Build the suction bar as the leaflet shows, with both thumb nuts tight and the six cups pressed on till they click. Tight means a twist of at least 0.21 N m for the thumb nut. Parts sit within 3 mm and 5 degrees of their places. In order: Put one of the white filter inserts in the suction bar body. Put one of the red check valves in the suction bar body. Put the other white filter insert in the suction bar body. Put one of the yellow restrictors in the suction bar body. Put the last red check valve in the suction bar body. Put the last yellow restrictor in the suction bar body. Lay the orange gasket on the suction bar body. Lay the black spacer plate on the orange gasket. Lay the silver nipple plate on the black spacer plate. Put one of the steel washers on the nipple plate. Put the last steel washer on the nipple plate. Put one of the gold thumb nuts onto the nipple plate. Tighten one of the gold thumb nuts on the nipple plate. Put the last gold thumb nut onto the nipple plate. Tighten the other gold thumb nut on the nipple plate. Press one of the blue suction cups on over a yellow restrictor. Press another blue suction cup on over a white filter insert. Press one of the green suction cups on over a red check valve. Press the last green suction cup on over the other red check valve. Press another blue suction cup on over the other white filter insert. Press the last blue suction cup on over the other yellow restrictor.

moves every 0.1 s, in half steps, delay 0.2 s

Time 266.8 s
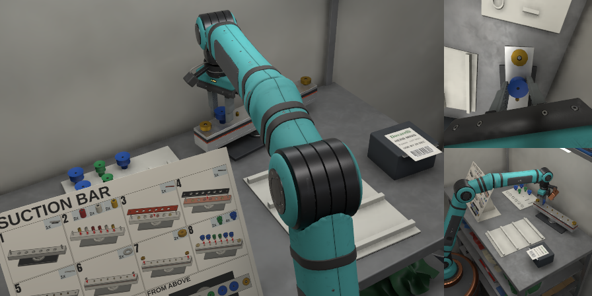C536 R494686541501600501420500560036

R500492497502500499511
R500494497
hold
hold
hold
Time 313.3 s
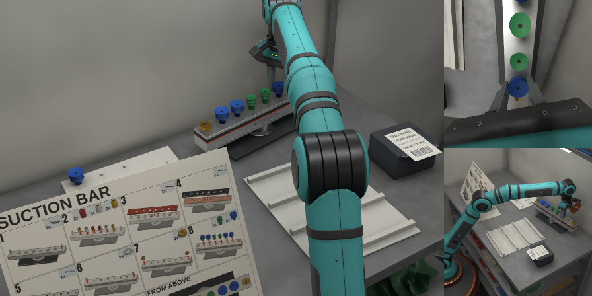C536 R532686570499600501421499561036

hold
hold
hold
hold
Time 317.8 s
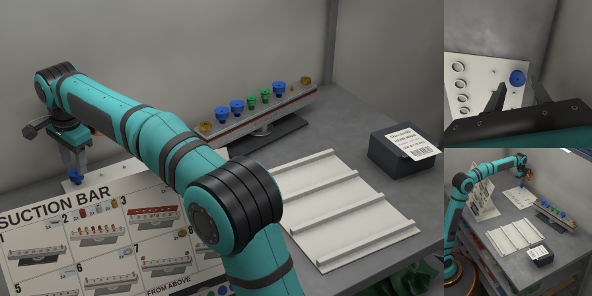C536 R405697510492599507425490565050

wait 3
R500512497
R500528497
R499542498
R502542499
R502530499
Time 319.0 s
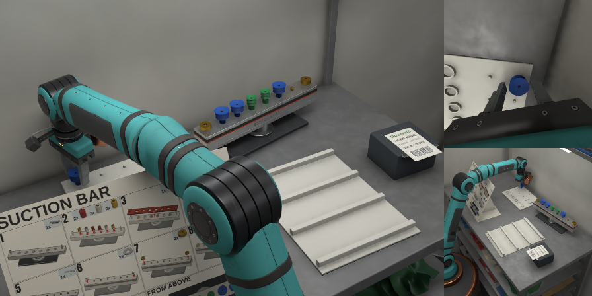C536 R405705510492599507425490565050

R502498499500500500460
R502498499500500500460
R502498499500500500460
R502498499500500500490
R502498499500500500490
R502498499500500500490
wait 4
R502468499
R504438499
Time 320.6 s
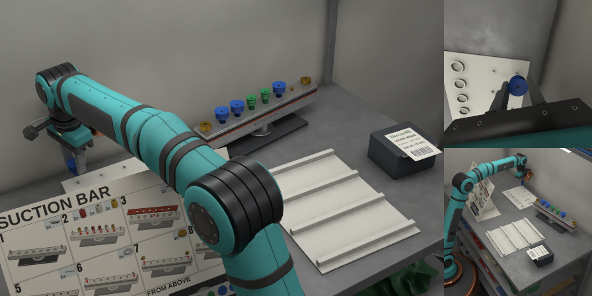C536 R406693511492599507425490565036

R633440536493498492500
R644446540494498492500
R647452541495498494500
R648456545496498493500
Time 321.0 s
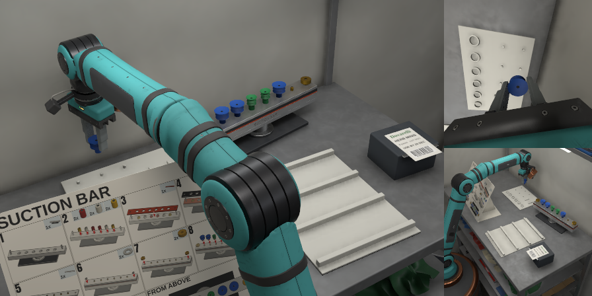C536 R426682516495600504424494564036

R647462551496498493500
R645466556
R643474563496498495500
R641480568
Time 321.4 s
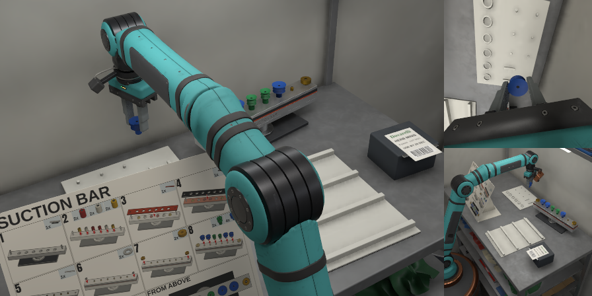C536 R450676524498600501423498563036

R638486573
R637490577500498497500
R637492577
R637494580502498499500
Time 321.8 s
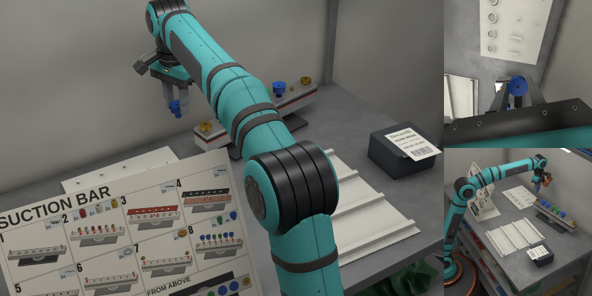C536 R473673536499600500422500563036

R635494579
R635494579
R636494578502498499500
R635494579
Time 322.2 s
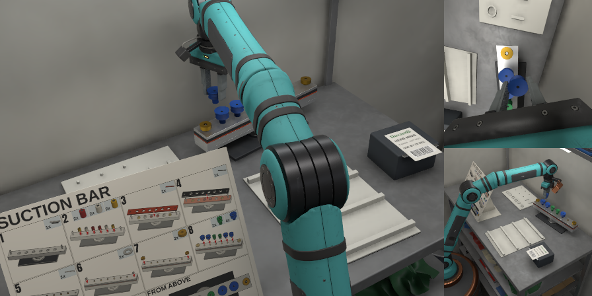C536 R495673550499600500422500562036

R636494578
R634494578
R634494578500498500500
R630496576
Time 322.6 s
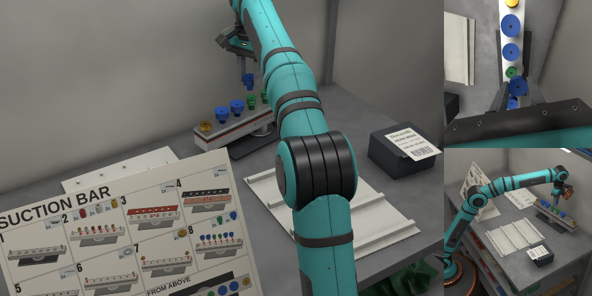C536 R518672563500600500421499562036

R616504567
R594518554
R560538532
R531550514
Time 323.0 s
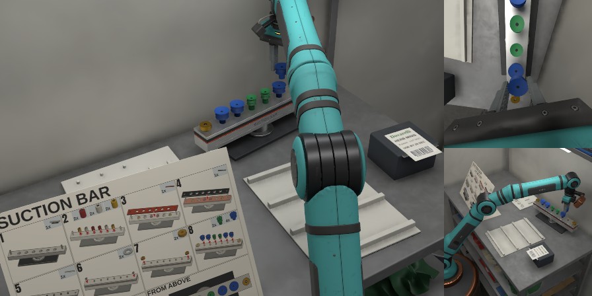C536 R538673575499600500421499561036

R511542501
hold
hold
hold
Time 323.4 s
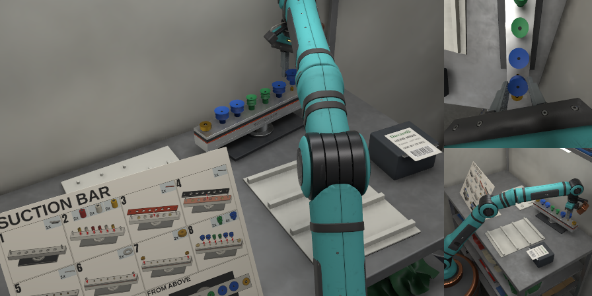C536 R542680577500600500421500561036

hold
hold
R498496497
R496496495
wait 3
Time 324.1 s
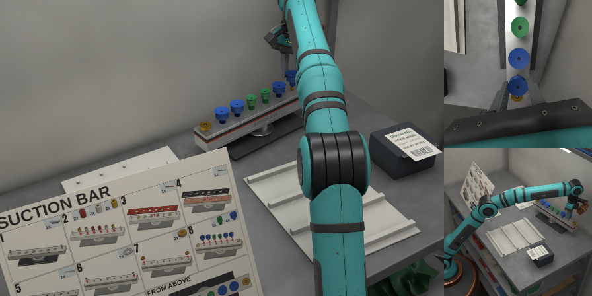C536 R541681577500600500421500561036

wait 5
R499500498
R499504498503500500500
R499508498
R500510497
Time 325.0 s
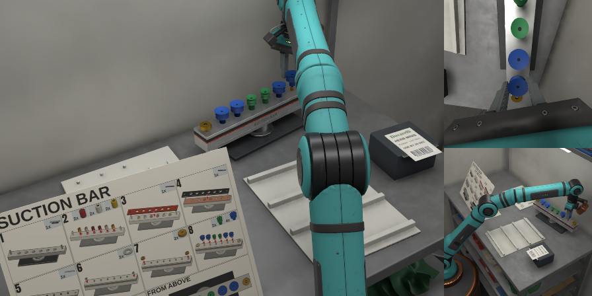C536 R541681577500600500421499561036

R500510497
R500512497
R500512497
R500514497
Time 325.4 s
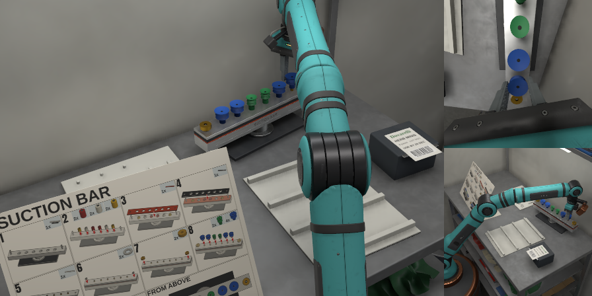C536 R541683577499600501421499561036

R500516497
R500518497
R500520497
hold
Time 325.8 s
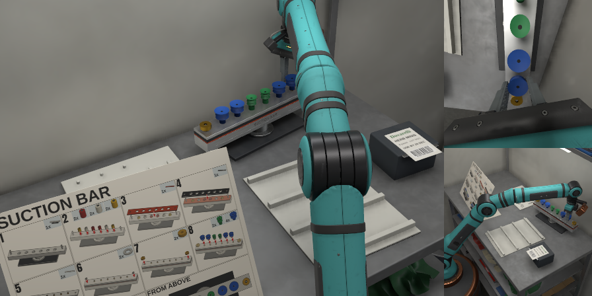C536 R541684577499600502421498561036

hold
hold
R499502498
R500494497
R500492497
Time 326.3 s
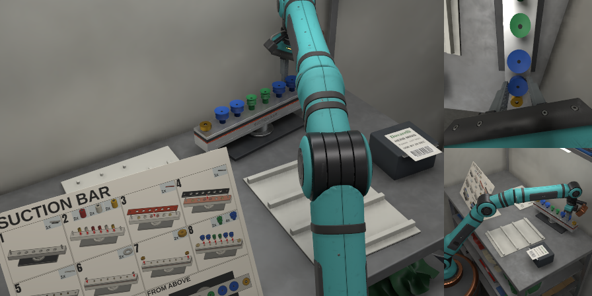C536 R541685577499600502421498561036

hold
hold
hold
R500494497500498500511
hold
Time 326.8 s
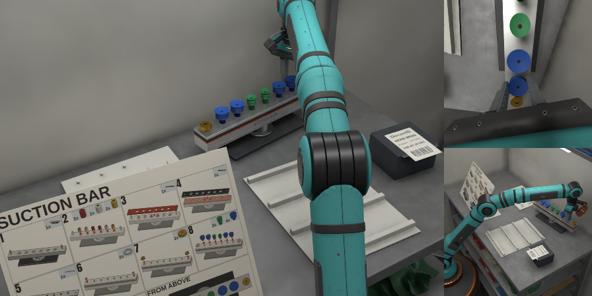C536 R541685577499600501421499561036

hold
R499500498
hold
hold
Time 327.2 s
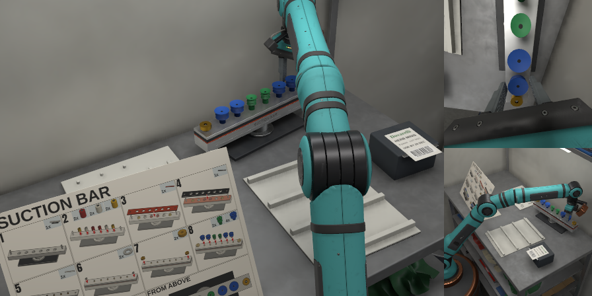C536 R541684577499600501420499560047

hold
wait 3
R500464497
R501432494
R501402484
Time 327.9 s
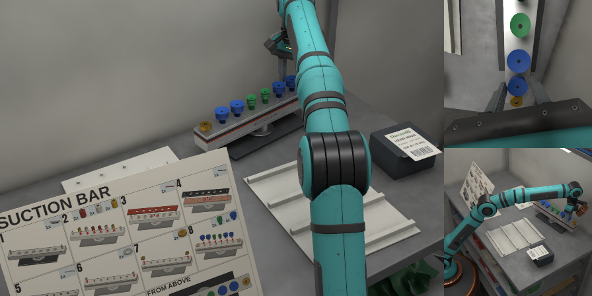C536 R541684578499600501420499560047

R500392467500500500533
R500386440
R501384414
R501394409
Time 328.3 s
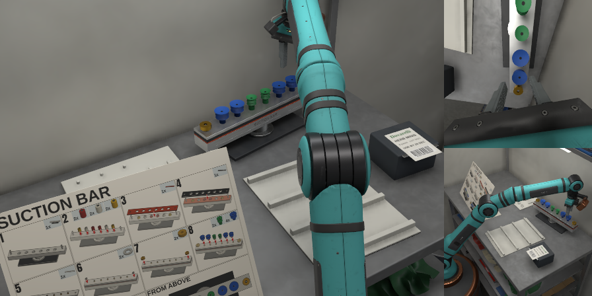C536 R541668574499600501420499560068

R501412419
R501446449
R501474474500500500500
hold
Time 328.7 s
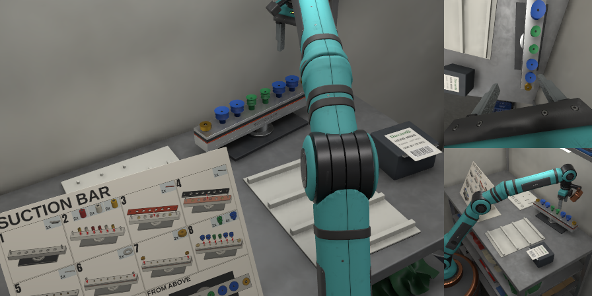C536 R542653561499600501420499560080

hold
hold
hold
hold
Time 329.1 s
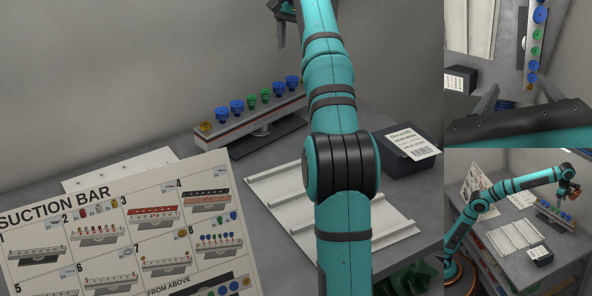C536 R542652560499600501420499560080

hold
hold
hold
hold
